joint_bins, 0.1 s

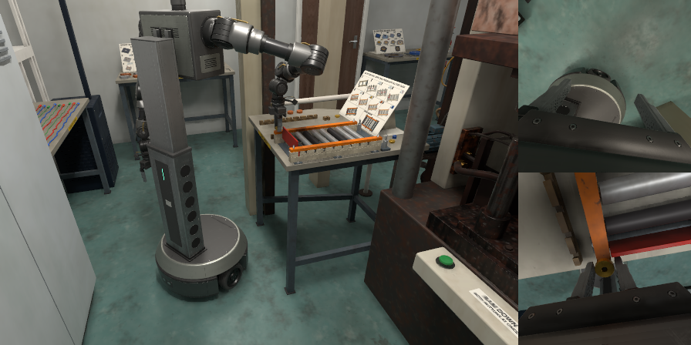R joints 63 60 -100 127 -70 -31 7, 309 -353 946, 0 0 -100, -55 -84 0, 34. L joints 1 29 -122 45 15 -18 -146, -20 385 562, 0 0 -100, 98 17 0, 110. Torso joints 925. Base. Camera -963 -1285 1549, 67 56 -48, 63 -77 -2

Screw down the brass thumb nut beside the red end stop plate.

127 128 130 128 126 128 171 53 128 128 128 128 128 128 128 255 128 128 128 128
